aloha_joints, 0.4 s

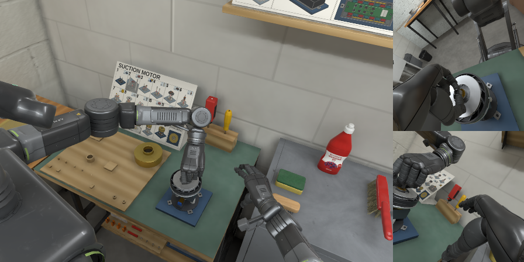R joints 94 55 -125 89 -137 -28 -134, 554 -190 152, 34 55 -76, 50 58 64, 96, tips 15 -12 123, 21 106 124, 4 106 125, -13 107 122, -28 104 102. L joints 83 2 -88 45 119 -96 -107, 476 -23 130, 0 0 -100, 87 49 0, 2, tips 17 -35 106, 18 -58 108, 6 -45 63, -10 -43 56, -22 -42 51. Torso joints 318. Base. Camera -24 -387 868, 63 43 -64, 61 -79 7
[1.454, 0.027, -1.537, 0.791, 2.069, -1.680, -1.859, 0.02, 0.017, -0.035, 0.106, 0.018, -0.058, 0.108, 0.006, -0.045, 0.063, -0.010, -0.043, 0.056, -0.022, -0.042, 0.051, 1.648, 0.962, -2.189, 1.545, -2.391, -0.495, -2.344, 1.00, 0.015, -0.012, 0.123, 0.021, 0.106, 0.124, 0.004, 0.106, 0.125, -0.013, 0.107, 0.122, -0.028, 0.104, 0.102, 0.318, 0.000, 0.000, 0.000]

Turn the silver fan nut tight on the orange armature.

[1.435, 0.157, -1.511, 0.987, 2.068, -1.482, -1.550, 0.05, 0.017, -0.032, 0.106, 0.018, -0.060, 0.108, 0.006, -0.045, 0.063, -0.010, -0.043, 0.056, -0.021, -0.041, 0.051, 1.647, 0.961, -2.189, 1.545, -2.391, -0.494, -2.345, 1.00, 0.015, -0.012, 0.123, 0.021, 0.106, 0.124, 0.004, 0.106, 0.125, -0.013, 0.107, 0.122, -0.028, 0.104, 0.102, 0.318, 0.000, 0.000, 0.001]
